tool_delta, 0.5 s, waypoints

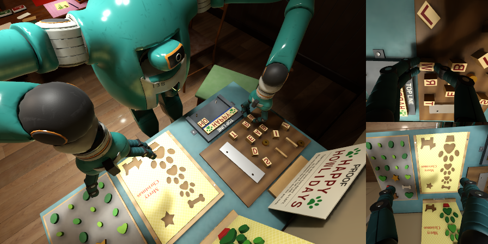R -149 399 118, 0 100 0, 78 0 63, 126, tips 0 -75 146, 12 74 147, -12 74 147. L 276 625 413, 0 100 0, 61 0 -79, 26, tips 0 22 145, 12 -21 147, -12 -21 147. Base. Camera 664, -2 85 53, 100 3 0

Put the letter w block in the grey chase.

L497498467500500500486t500493498i500504499m500504499 B500500500
